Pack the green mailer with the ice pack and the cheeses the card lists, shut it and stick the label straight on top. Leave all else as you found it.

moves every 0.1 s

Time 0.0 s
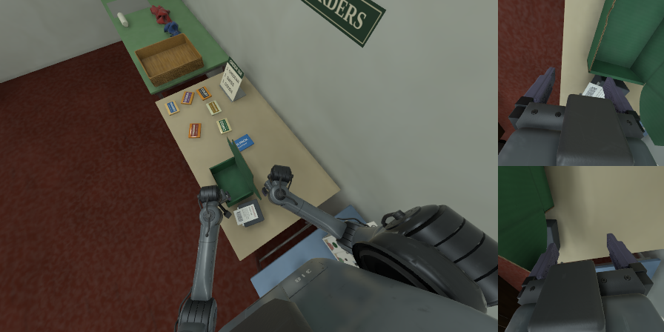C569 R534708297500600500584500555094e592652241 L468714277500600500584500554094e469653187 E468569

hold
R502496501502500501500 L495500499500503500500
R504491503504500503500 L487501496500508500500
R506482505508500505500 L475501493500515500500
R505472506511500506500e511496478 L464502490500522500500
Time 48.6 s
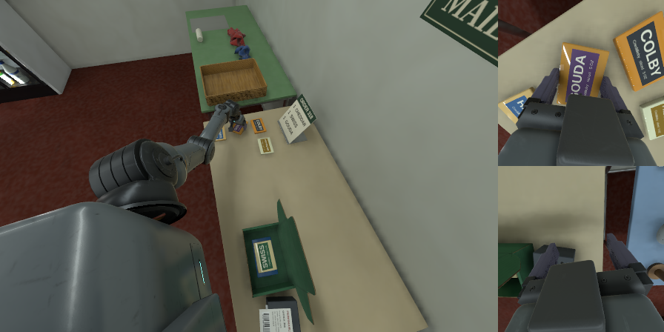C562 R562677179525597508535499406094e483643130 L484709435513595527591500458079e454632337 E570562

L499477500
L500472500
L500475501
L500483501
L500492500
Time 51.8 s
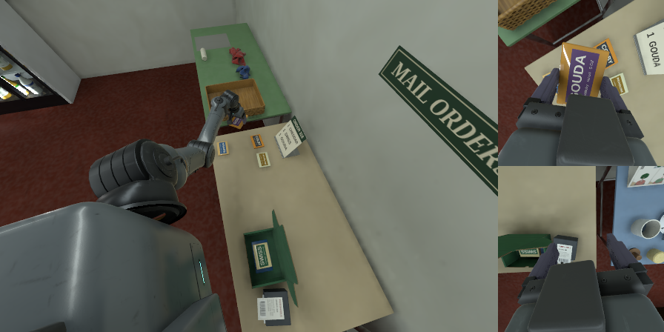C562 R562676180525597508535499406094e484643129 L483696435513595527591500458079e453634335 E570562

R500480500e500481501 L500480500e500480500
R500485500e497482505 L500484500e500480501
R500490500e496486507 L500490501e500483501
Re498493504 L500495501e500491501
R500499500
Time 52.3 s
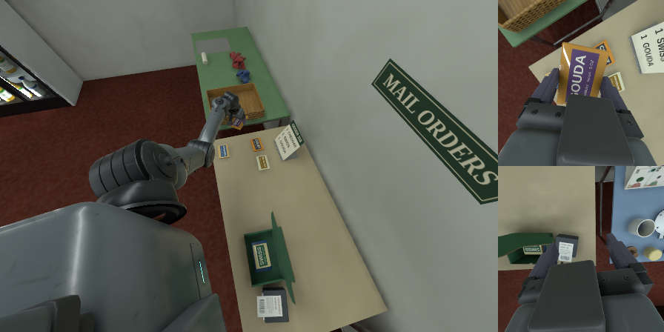C562 R558676178525597508534499406094e479642130 L481696434513595527591500458079e451632334 E570562

hold
hold
hold
L502502491500503501500
L504505481499507502500
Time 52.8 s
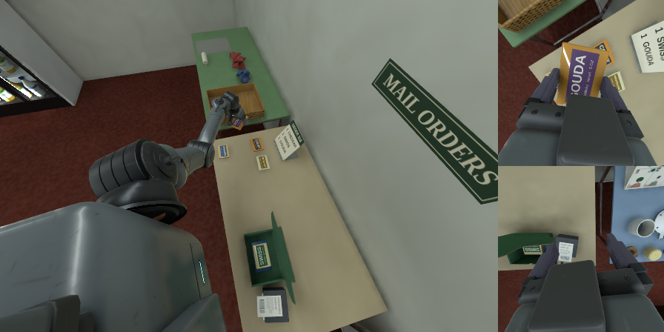C562 R558676178525597508534499406094e479642129 L482696433513596527590500456079e451633333 E570562

L506511468499512503500
L509513459499517505500
L510516449498520505500
L511516445497521505500
L510516443497521505500
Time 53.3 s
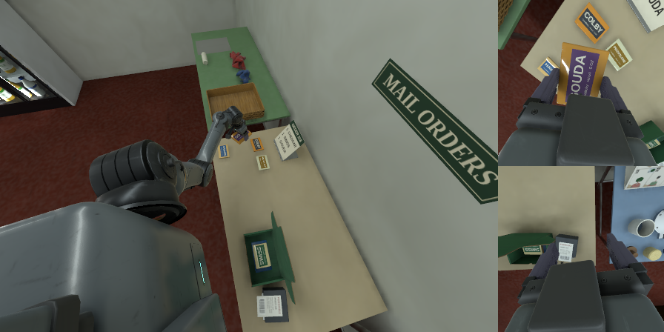C562 R558676178525597508534499406094e479642129 L486704408512597520571505430079e448643317 E570562

L510515442498522505500
L509514442498522504500
L509513441497522504500
L509512442497522503500
L509512441497522503500
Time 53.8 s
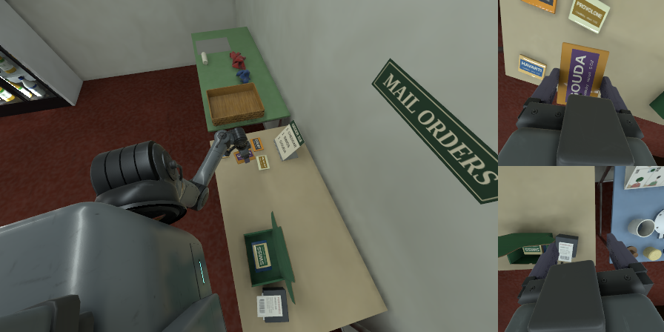C562 R558676178525597508534499406094e479642129 L491711376511599511535507407079e444649296 E570562

L509512441497522503500
L509511441496522502500
L508510441496521501500
L508510441497521501500
L508509441497522501500
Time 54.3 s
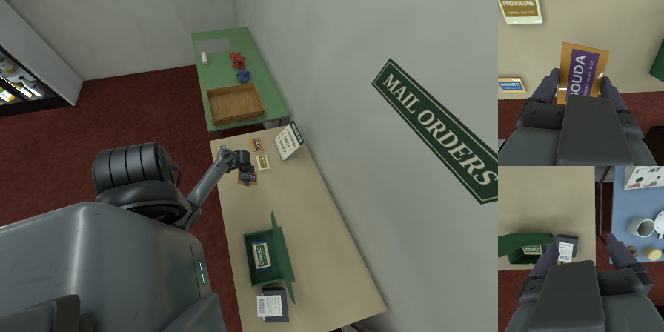C562 R558676178525597508534499406094e479642129 L496717342509600501493502400079e437650280 E570562

L508509441496522500500
L509509441496522500500
L508509441497522499500
L508509441497522499500
L508509441496523499500
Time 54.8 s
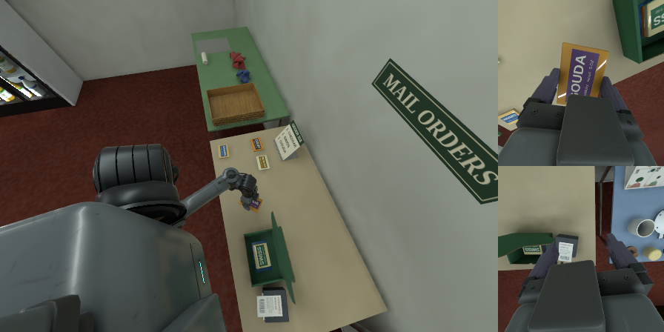C562 R558676178525597508534499406094e479642129 L500722309507599492452496412079e425647276 E570562

L509509442496523498500
L509509442496523497500
L509510441496523497500
L510510441496523496500
L511510442495524496500
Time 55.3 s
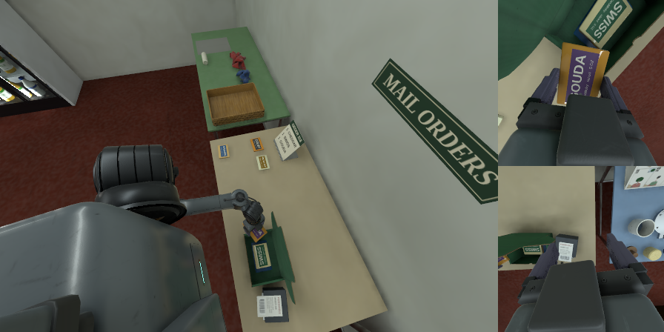C562 R558676178525597508534499406094e479642129 L505728275506598481418495443079e421646284 E570562

L511511444495524495500
L512511448496522495500e517505507
L510510456497520495500
L509507467497515496500
L505505480498509498500
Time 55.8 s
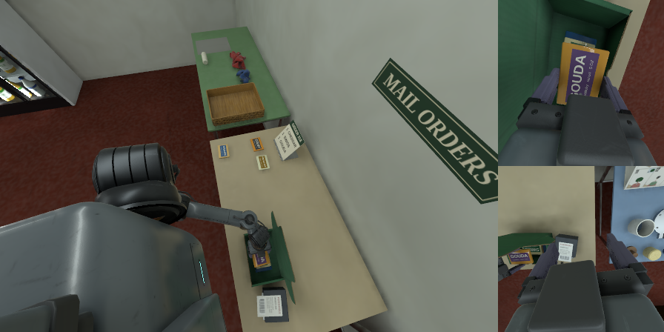C562 R558676178525597508534498406094e480642129 L510733249505596472402499479079e430649288 E570562

L503502491499504499500
hold
hold
hold
L502507501
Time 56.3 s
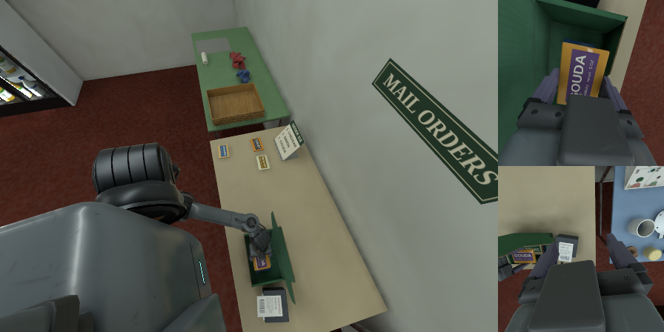C562 R558676178525597508534499406094e479642129 L511734246505596471401500483079e432649288 E570562

L503515501499499499500
L505523501
L506528501
L506524501
L503517501
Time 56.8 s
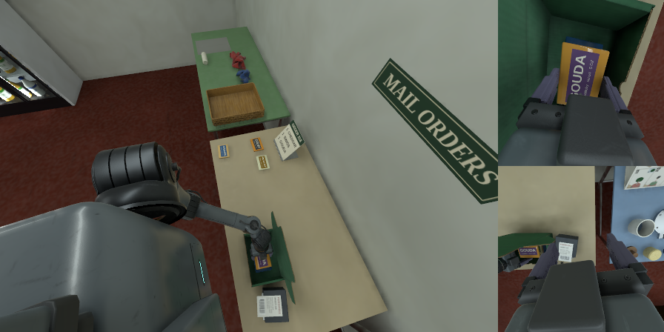C562 R558676178525597508534499406094e479642129 L513746247506595470402500482079e439650289 E570562

L500513501
L501511500500500500514
L501506500
hold
hold
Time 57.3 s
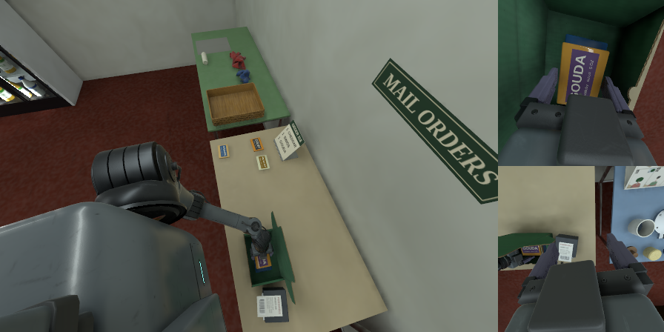C562 R558676178525597508534499406094e479642129 L514751247506595470402500482092e441650289 E570562

hold
hold
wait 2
R497505505498494501460 L498491500
R494510511495487502460 L496481499
R491515517493481503460 L494469500
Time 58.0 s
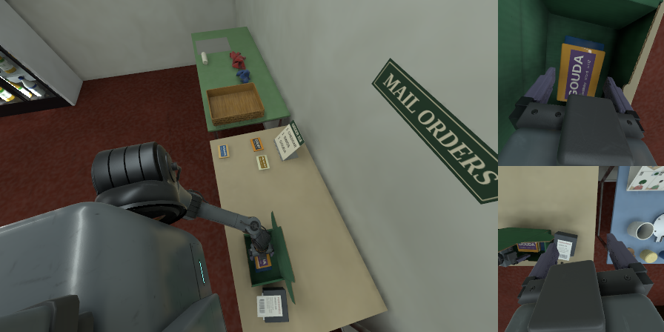C562 R557678180522597506544496410094e480642129 L513747247506595470402500482093e438650290 E570562

R489518521492476503500 L492459501501500500497e474497496
R488520523492473504460 L487460510506499500500
R487520522492473505469 L482464519510498501500
R488520524493473505500 L481465532513498501500
R488520523493473505500 L482464542515498501497
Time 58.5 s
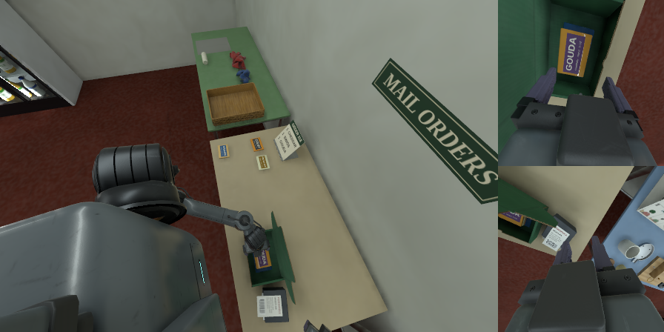C562 R551689192513599499582489444037e486643130 L505725255506598484402503480090e423646293 E570562

R487520524494473506500 L487464548514497501500
R488520523495473506500 L494464548512497501497
R488520522495473506500 L503465549511497502500
R489519521495474506500 L512468549509497503497
R492515517497479506500 L525474544507497503500e524510461
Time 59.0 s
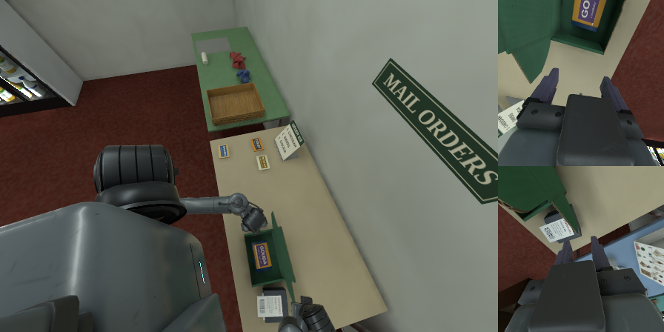C562 R544700205503600492600496494038e490646139 L504706282504600506403505476081e417645283 E570562

R494510512498485504500 L534482537505497503497e540512476
R497505507499493502500 L541494525502498503500e549512491
L543503511500498503497e548509502
L534506504499499503500e536505507
L521505500499499501497e522502506
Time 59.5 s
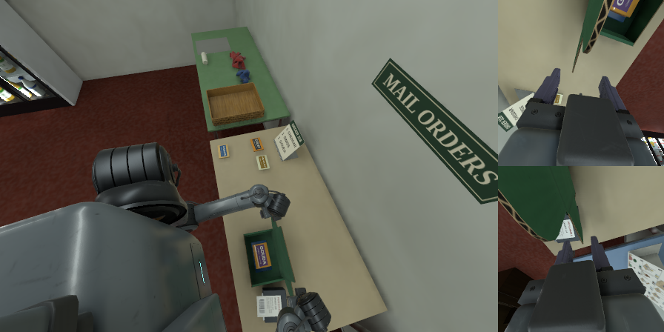C562 R542703209500600491600500507038e490648143 L524703293498600509404500472075e440650278 E570562

L510503499
L503501500500500500497
hold
L500500500500500500497
hold
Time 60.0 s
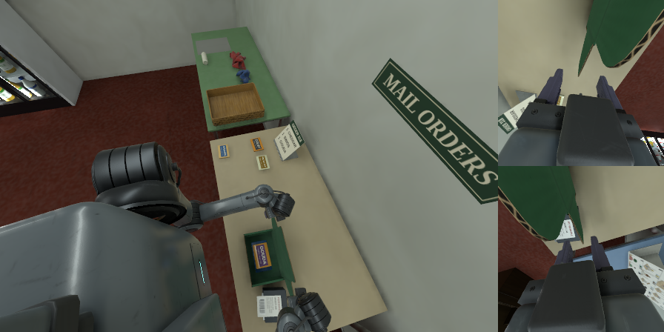C562 R542703209500600491600500507038e490648143 L527704293497600508404500472066e443650279 E570562

L500500500500500500497
hold
L500500500500500500497
hold
L500500500500500500497
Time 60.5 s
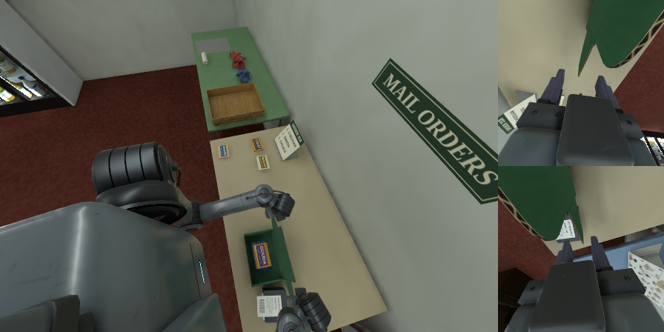C562 R542703209500600491600500507038e490648143 L527704293497600508404500472060e443650279 E570562

hold
L500499500500500500497
hold
L500500500500500500497
hold
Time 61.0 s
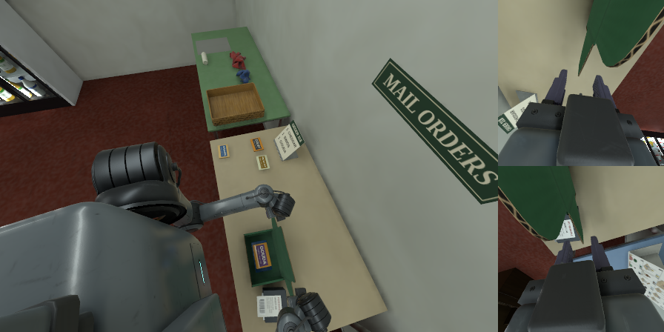C562 R542703209500600491600500507038e490648143 L527703293497600508404500472051e443650278 E570562

L500500500500500500497
hold
L500500500500500500497
hold
L500500500500500500497
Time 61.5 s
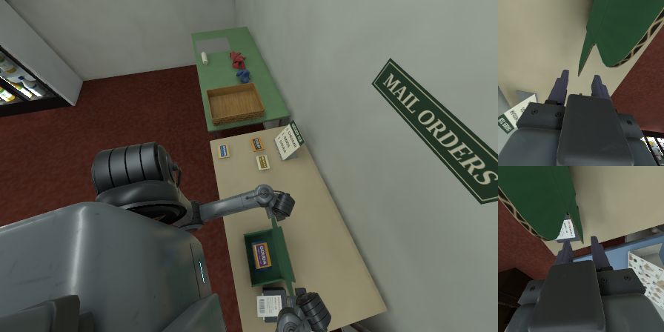C562 R542703209500600491600500507038e490648143 L527703293497600508404500472045e443650278 E570562

hold
R500502499 L500502500500500500497
R500508498 L500508500
R499515498501499500500 L500515500500501500500
R499521498501498500500 L500521501500502500500
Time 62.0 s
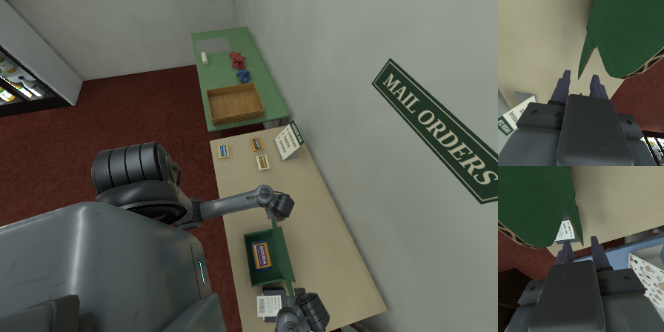C562 R542707208500600491600500508038e487648144 L527707293497600508404500472039e442651281 E570562

R500523497500498499500 L499523502500503500500
R501520498500498499500 L500519502
R500514499 L500513501500501499497
R500506499500499500500
L499502500500501500500
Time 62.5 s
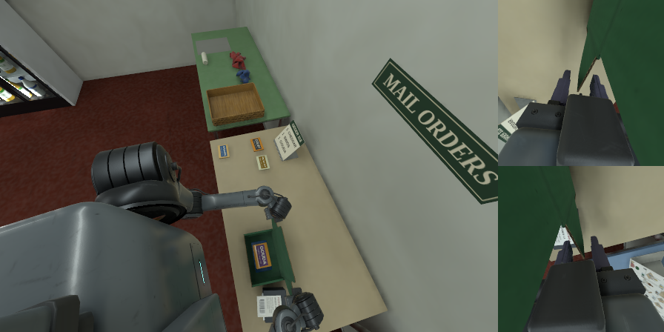C562 R542716207501600492599500511038e482648148 L527716294498600509403500475036e442650290 E570562

hold
hold
hold
hold
R500500500500500500470 L500499500500499500471
hold
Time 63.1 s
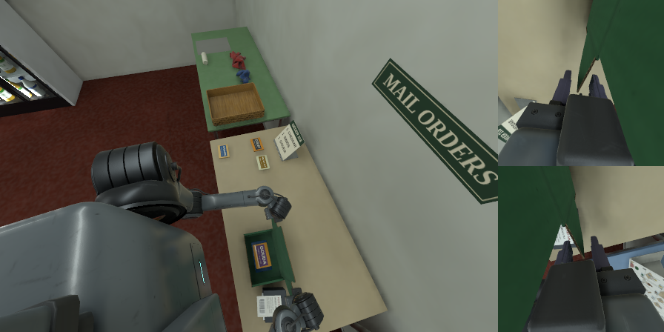C562 R542716207501600492599500511038e482648147 L527716294498600509403500475036e442650290 E570562

R500501501500501501500
R498500500500502500500 L498500499500498500500
R495500500500505499500 L495500499500494500500
R492500498500510499500 L492501497500490500500
R489500500500515500500 L490500496500486499500
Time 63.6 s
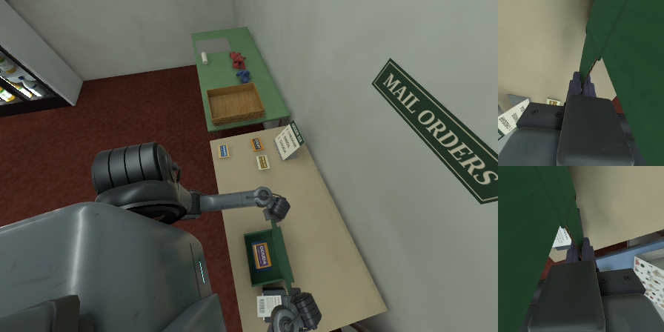C562 R540716207501600492600499502007e482648147 L525716293497600509406500467007e440650289 E570562

R488500500500518500500 L488500495500482499500
R487500501500520500500 L488500494499480500500
R487500502500521499500 L488501492499479499500
R487500503501521499500 L489501491500479499500
R486501505501522499500 L489501490500479499500
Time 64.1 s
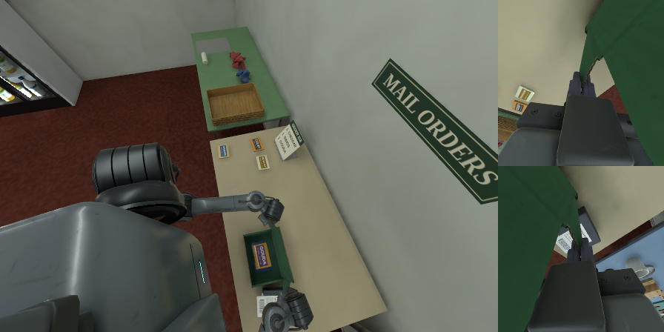C562 R533716208499600492594498465007e480648145 L518716290496600507425502434007e433649286 E570562

R487501506501522499500 L490501489500478498500
R488501506501521499500e500502505 L490501489499479498500
R488501507501521499500 L491501488499479498500
R488501508501522498500 L492502487499479498500
R489502509502521498500 L493502487499479497500
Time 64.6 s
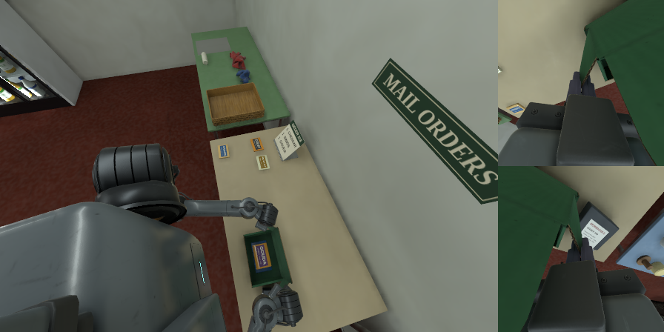C562 R526717211499600495571497430007e480648147 L513716284497600505458503409007e426648286 E570562

R489502510502521498500 L494502486499479497500
R490502510502521497500 L495503486499479497500
R491503510503521497500 L496503486498479496500
R491503511503521497500 L496503486498479496500
R492503511503521497500e474497522 L497503486498479496500
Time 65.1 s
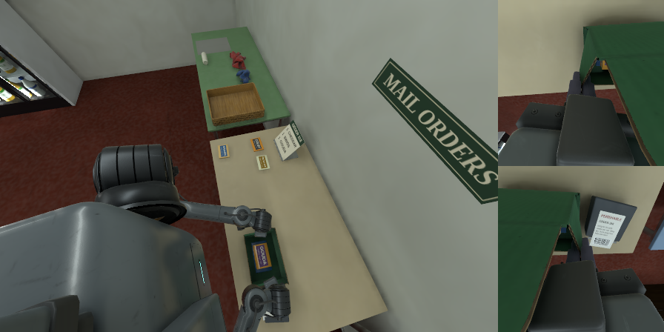C562 R521718217503600499537498407007e472648154 L510718277502600502498502400007e420646287 E570562

R493503512503520497500e468494525 L499503486498479495500
R493504511503519496500e467491522 L499504487498480495500
R493506507503513494500e466489512 L497505491499487493500
R493508503503507491500e467487501 L495507495500493490500
R491511500503502488500 L493510496502497488500
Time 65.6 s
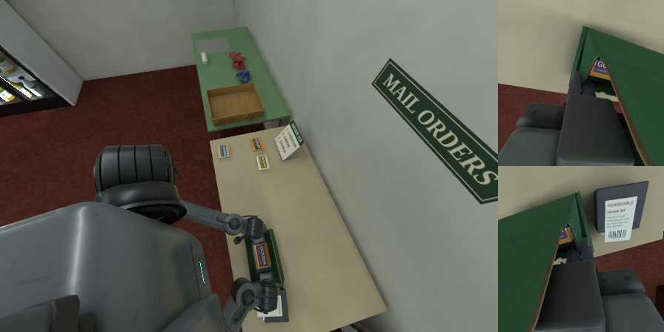C562 R517720221514599503508502400007e454643163 L508720271515599502528497404007e415643292 E570562

R491513498503500486500 L492512497503500486500
R492514498503499485500 L492513499502501485500
R493513499503499486500 L492512499502500487500
R495511499502499489500 L495510498502500490500
R497508499502499493500 L497507499501500492500
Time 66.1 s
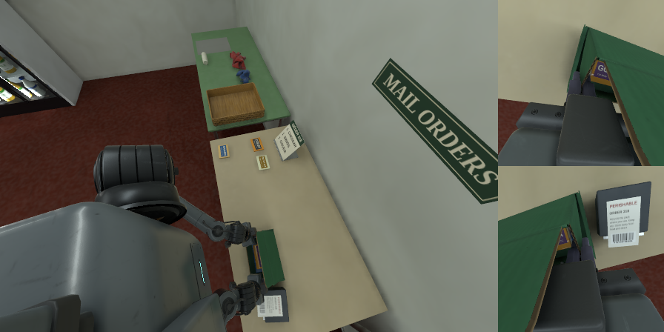C562 R513727221539592508508505400007e445638156 L504727271538592506527495404007e410639303 E570562

R498504500
R500502500500500499500
hold
hold
R500501500
hold
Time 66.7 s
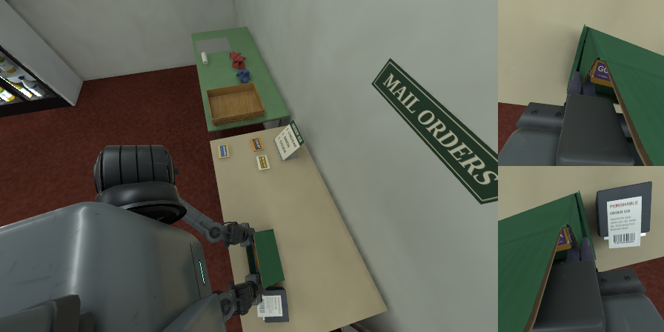C562 R512728221542591508508505400007e445637155 L503728271542591506527494404007e409638303 E570562

L501500499501500500517
hold
hold
L500500500
hold
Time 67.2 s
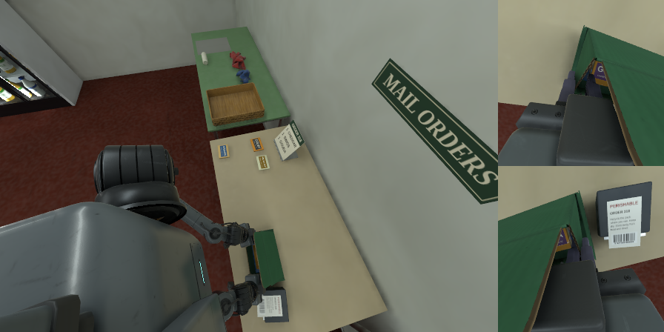C562 R512728221542591508508505401007e445637155 L503728270542591507527495404024e409639303 E570562

hold
L498495500
L495487499500501500500
L489479501499499500476
L483472505497495501500
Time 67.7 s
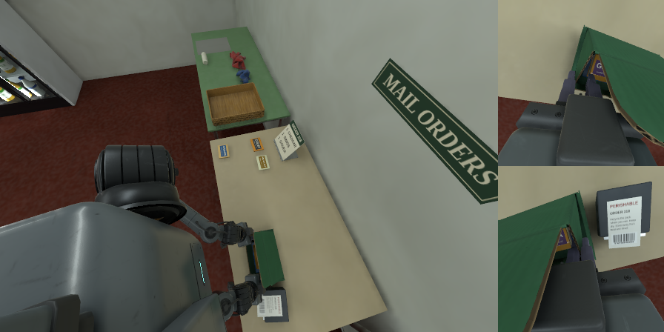C562 R512728221542591508509505401007e445637155 L500721271541591506529494404024e406636304 E570562

L478473513495489504500
L476478520492481506500
L479484518489475506500
L484488511489473507500
L490490503490473507500e489499478
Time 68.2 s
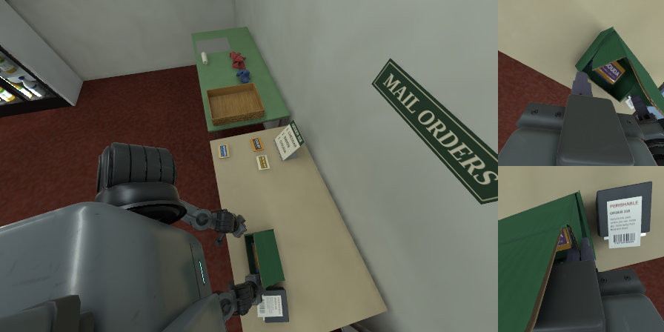C562 R512728221542591508509505401007e445637155 L489710278528596504566484427000e394628304 E570562

L496491495491473507500e497506474
L500492489493472507500e508513476
L504492484494472508500e520519491
L507493481494472508500e536523514
L510493480495472508500e550524532
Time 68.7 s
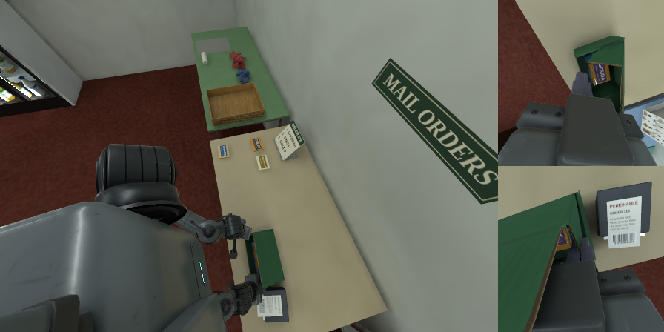C562 R512728221542591508509505401007e445637155 L491705270512599502596488474000e401635297 E570562

L510493480496473508500e558521538
L510492481497473508500e558516532
L509497485498477507500
L508506490499484505500
L506513493499491503500
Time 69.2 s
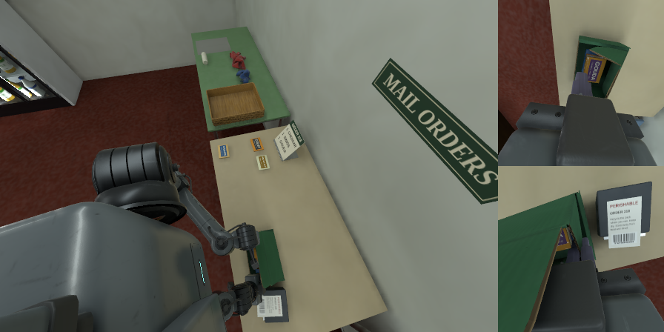C562 R512728221541591508509505401007e445637155 L495705262500600500599500516000e425644307 E570562

L506515498
L503512500
L501506501
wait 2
R500500501500500500526
hold
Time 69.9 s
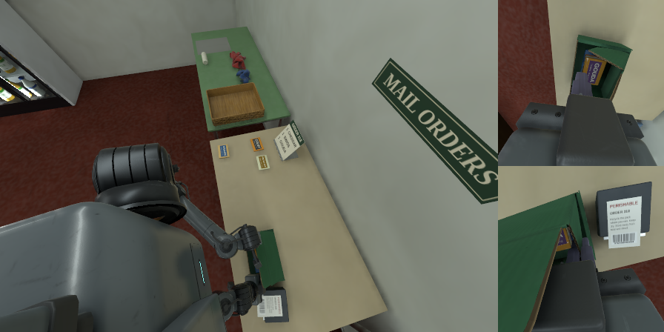C562 R512728221541591508509505401007e445637155 L497709261500600500599500517000e423645299 E570562

hold
hold
hold
hold
R500499499
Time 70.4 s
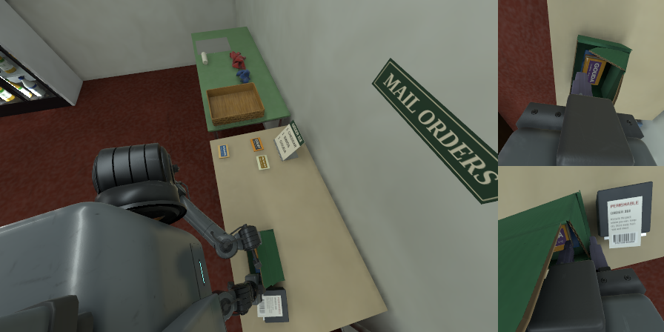C562 R512727221542591508509505401033e445637156 L497709262500600500599500517000e423645299 E570562

R497492498
R494483497500500500467
R493475493501499499500
R495470487502496499500
R505471475505489497500
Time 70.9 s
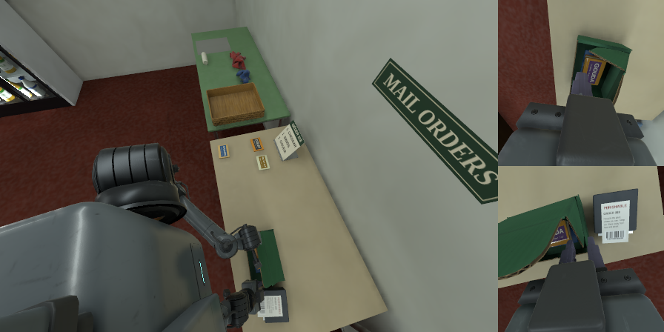C562 R510715217542590513514508401019e440633149 L497709262500600500599500517000e423645299 E570562

R518473467508482494500
R528476469508477493500
R534479482506474493500
R537485500504472494500
R537491514503471495500
